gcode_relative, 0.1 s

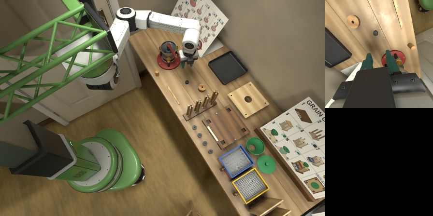R 773 -17 184, 1 5 -100, -91 42 1, 38. Base. Camera 295 -491 1203, 19 32 -93, 80 -60 -4

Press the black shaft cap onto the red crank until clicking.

G91 G1 X-0.3 Y-4.7 Z-17.3 A-0.2 B0.1 C-0.4 S37.9
